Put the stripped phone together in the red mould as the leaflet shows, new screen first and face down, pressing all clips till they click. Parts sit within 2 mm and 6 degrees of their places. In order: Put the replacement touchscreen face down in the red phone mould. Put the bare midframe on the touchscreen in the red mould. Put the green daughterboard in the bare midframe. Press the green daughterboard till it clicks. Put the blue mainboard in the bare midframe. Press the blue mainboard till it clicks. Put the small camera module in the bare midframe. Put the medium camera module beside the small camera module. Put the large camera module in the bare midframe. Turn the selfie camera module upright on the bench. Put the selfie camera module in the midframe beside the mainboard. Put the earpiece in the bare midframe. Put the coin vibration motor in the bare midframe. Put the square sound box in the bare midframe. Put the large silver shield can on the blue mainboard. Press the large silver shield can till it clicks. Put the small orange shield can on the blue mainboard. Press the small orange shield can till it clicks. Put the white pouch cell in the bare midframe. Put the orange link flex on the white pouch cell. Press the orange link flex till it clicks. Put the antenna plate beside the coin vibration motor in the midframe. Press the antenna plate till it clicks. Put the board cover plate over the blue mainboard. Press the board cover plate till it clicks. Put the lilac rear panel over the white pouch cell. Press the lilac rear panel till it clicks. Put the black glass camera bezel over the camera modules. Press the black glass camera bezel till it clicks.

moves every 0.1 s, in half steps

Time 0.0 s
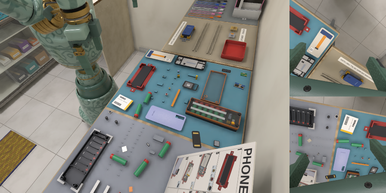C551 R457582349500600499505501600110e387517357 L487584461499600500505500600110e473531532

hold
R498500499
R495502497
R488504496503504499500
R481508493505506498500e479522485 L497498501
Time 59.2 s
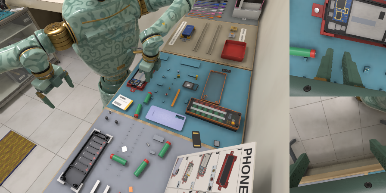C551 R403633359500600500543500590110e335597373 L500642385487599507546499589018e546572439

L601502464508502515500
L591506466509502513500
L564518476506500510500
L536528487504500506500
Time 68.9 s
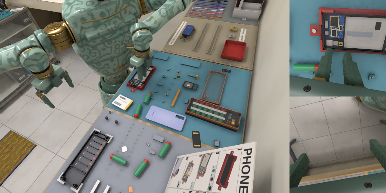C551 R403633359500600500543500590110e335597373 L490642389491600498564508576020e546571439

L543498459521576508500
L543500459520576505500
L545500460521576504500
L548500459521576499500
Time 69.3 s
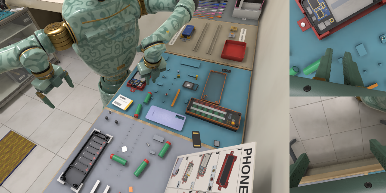C551 R403633359500600500543500590110e335597372 L500642380489598519595504532020e542581432

L550498458521576495500
L550500458520576492500
L550502458521576490500
L543510464516564490500
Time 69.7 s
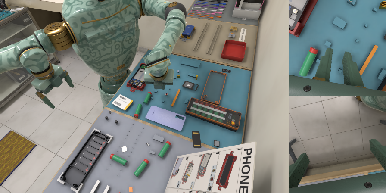C551 R403633359500600500543500590110e335597372 L511642371507594534597501477020e527587421

L529520474511544492500
L516522486505526494500
L507512495
hold
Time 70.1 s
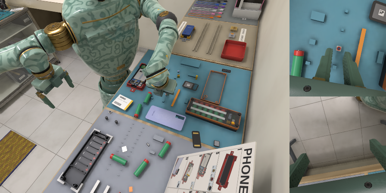C551 R403633359500600500543500590110e335597372 L515646367517591537590500456020e520592418

hold
hold
L501504503500500500500
L503508504
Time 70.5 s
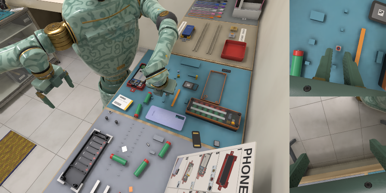C551 R403633359500600500543500590110e335597372 L515646367518591536590499456020e520592418

L503510504
L502508505
L502508505
L504508506
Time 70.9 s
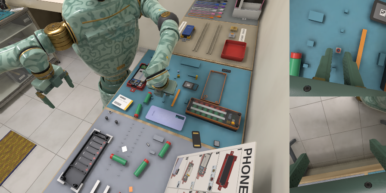C551 R403633359500600500543500590110e335597372 L515648368518591537590500456020e522593418

L504510506
L504510506
L502510505
L502510505
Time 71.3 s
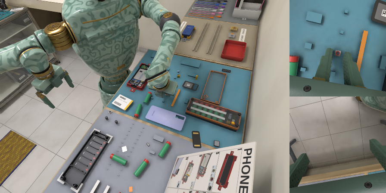C551 R403633359500600500543500590110e335597372 L516650369518591537590500456020e523595419

L503508504
L503508504
L503510504
L501510503
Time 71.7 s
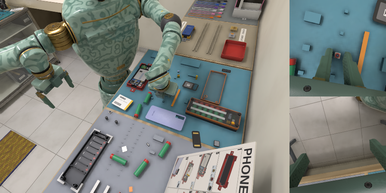C551 R403633359500600500543500590110e335597372 L517652370518591537590500456020e525596419

L499510502
L499498502
hold
hold
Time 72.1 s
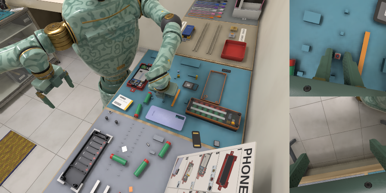C551 R403633359500600500543500590110e335597372 L517653370518591537590500456020e525596419

hold
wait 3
L499492502
L499484502
L499486502
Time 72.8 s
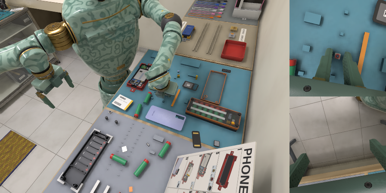C551 R403633359500600500543500590110e335597372 L517652370518591537590500456020e525595419

hold
hold
L500500500499500502488
hold
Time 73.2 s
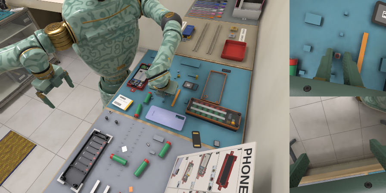C551 R403633359500600500543500590110e335597372 L517651370518591537590500456019e525595419

L499498502
hold
L500498500500500500497
L500500500500500500506
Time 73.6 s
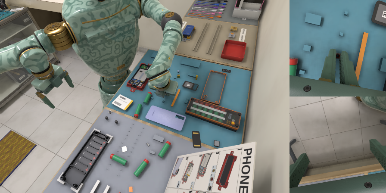C551 R403633359500600500543500590110e335597372 L517651370517592536590500456009e525595419

L499500502
hold
hold
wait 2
R520504497503504504460 L499476502
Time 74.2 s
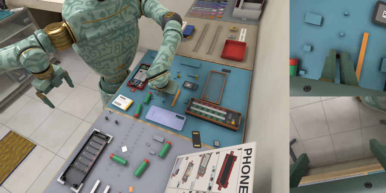C551 R404633359500600500543500590110e335597372 L517651370517591536590500456009e525595419

R545508491504510509460 L495456504498500499500
R569514483508516515460 L479452514493500501500
R586516481512520517460 L459462528486500502500
R596516479512522517461e619488426 L438478543478500504500
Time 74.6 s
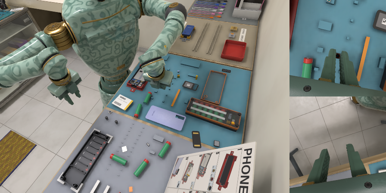C551 R419636355489599508554499584022e352599357 L511642374518594529590497456009e530587422

R599516478511522519500e618474439 L423492555472502506500
R599518477511522519500e621476452 L414498559470502507500
R599518478514522516500 L415500558470502507500
R596516479514522516500 L426504548475502505500
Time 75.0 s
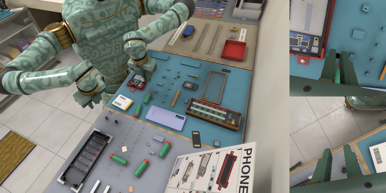C551 R440640350478595521567499574023e378594347 L494642386515599508589490456009e539583429

R590516481513520514500 L442512540481500506500
R571518484509516509500 L463522524488500505500
R546520490506510505500 L480526512
R521512495 L491518504
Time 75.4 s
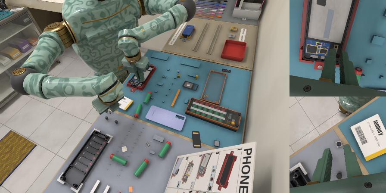C551 R453644346473592529574500568023e396594344 L487646390513599501589489457009e540585429

R505504498500502500500 L496506503
hold
hold
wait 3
R499496502
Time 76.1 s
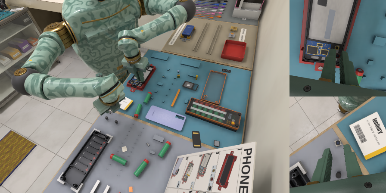C551 R453644346474592529574500567023e397595344 L487647390513599501589489457009e540586429

hold
hold
hold
L498506499498500499500e501512498
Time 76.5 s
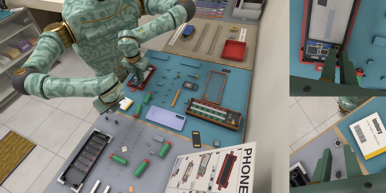C551 R453644346474592529574500567023e397594344 L487647390513599501589489457009e540586429

L497514501
L497514501
L499510502
L499506502
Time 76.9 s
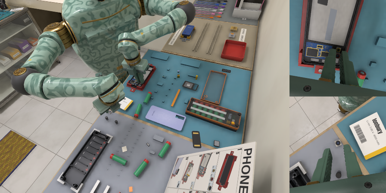C551 R453644346474592529574500567023e397594345 L487650390513599500589488457009e540589428

L497504505
L496500507
hold
L497500505
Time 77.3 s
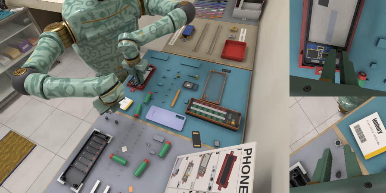C551 R453644346474592529574500567023e397594344 L487650391513599500589488457009e540589429

L497500505
hold
hold
L499498502500500500500
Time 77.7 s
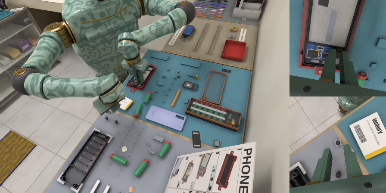C551 R453644346474592529574500567023e397594344 L487650391514599500589488457009e540589429

hold
hold
hold
L499500502500500500510
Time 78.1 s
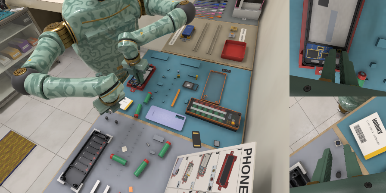C551 R453644346474592529574500567023e397594345 L487650391514599500589488457009e540588429

L499500502500500500505
hold
hold
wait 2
R499498502500490500500 L499494502
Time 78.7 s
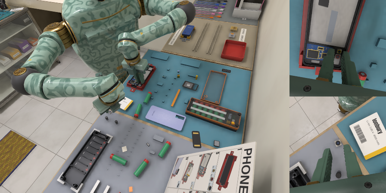C551 R453644346474592529574500567023e397594345 L487650391514599500589488457014e540589429

R497492505501468503500e517482502 L498486504502500501500
R497490510501444503500e527462505 L500476509
R498490513500426504500e529452508 L505462516501500503500
R497494514502418505500e533454510 L512458533500500504500
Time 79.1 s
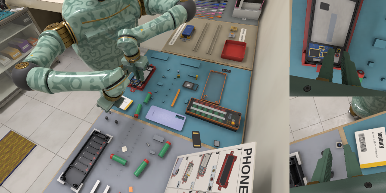C551 R453642348463591518546501589023e402588345 L487645392513599501589489457014e541585430

R498498513502416505500e527466509 L523468561500500509500
R499500511500414504500e525474508 L533480584498500513500
R502498510499414506500e521476508 L537488591500500513500
R504496511499414506500e515486505 L533492584501500512500
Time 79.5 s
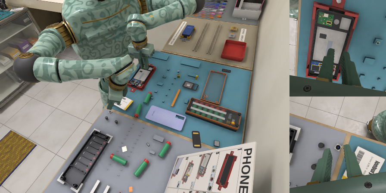C551 R453642350455589492485501599023e407582347 L493640408505600499590495457014e554583443

R504498511497416505500e505492503 L524494564500500509500
R504502509497422505500e498500499 L514496543502500505500
R505506507498434504500e497516496 L507498522
R505508507499450502500
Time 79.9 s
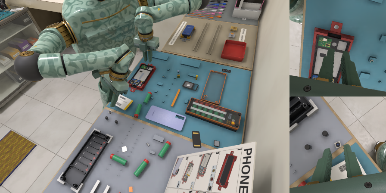C551 R454642352463587467434500575023e407582347 L497640418500600499590500457014e561584452

R503506504499476502500
hold
R499500502500500500500
hold
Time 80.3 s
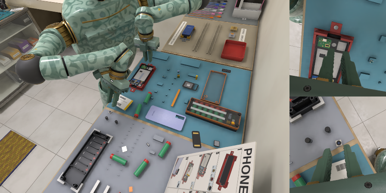C551 R454643352466586463426500567023e407584347 L497640418500600500590500457014e560584452

hold
R498500499
R496504498
R496508498
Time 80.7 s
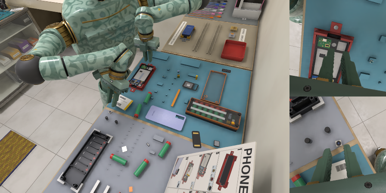C551 R454644352466587463426500567023e406584347 L497640418500600500590500457014e560584452

R495510497
R495508497
R495508497
R497508496
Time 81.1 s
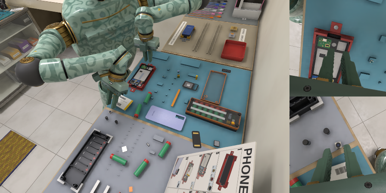C551 R453646351466587463426500567023e406586346 L497640417500600500590500457014e560584452

R497510496
R495510497
R495508497
R495508497
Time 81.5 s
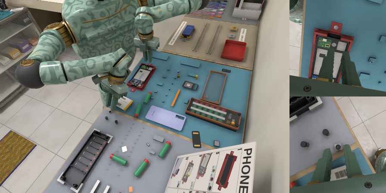C551 R452648350466587463426500567023e405588346 L497640417500600500590500457014e560584452

R497508496
R495510497
R495510497
R495508497
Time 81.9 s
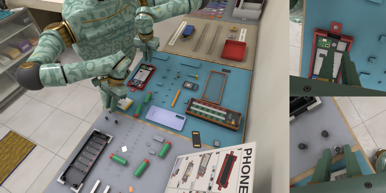C551 R451650350466587463426500567023e404590345 L497640417500600500590500457014e560584452

R497508496
R496508498
R496510498
R496510498
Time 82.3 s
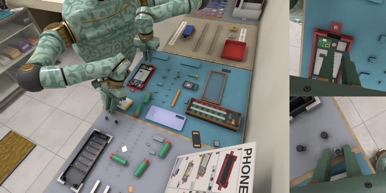C551 R451652349466587463426500567023e403592345 L497640417500600500590500457014e560584452

R498510499
R498510499
R499498502
hold
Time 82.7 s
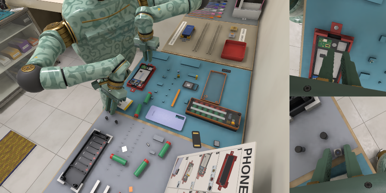C551 R450653349466586463426500567023e403592345 L497640418500600500590500457014e560584452

R500500500
hold
hold
hold
R498498499500498500500
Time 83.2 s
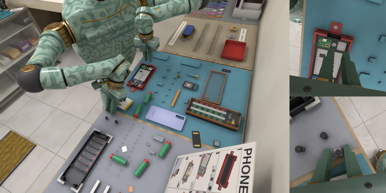C551 R451653348466587463426500567023e403592345 L497640417500600500590500457014e560584452

R498496499
R499496502
hold
hold
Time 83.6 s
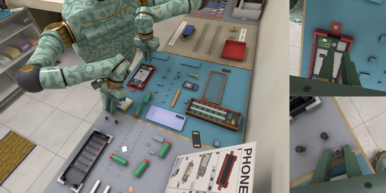C551 R450653348467587463425500567023e402592345 L497640417500600500590500457014e560584452

R500500500500500500487
hold
hold
hold
R499498502500500500497
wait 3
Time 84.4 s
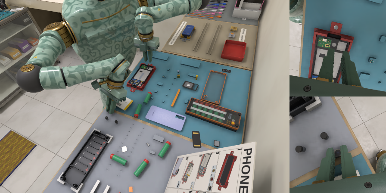C551 R450653348467587463425500567012e403592345 L497640417500600500590500457014e560584452

R500478500 L524500506
R501454503501498498500 L551498510
R512442515502496496500 L580498514
R526448529505494494500 L597498516
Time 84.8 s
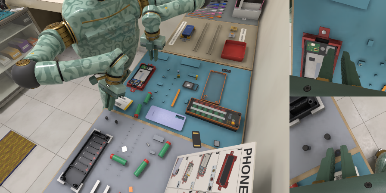C551 R451645350468587463424501566012e402586346 L507639419500600500590500457014e566586461

R548468551510488489500 L604500517501500498500
R567488572513484484500e545508505 L599500517
R576500584514482480500e555522506 L580500514
R578502585515480479500e559530508 L557498511
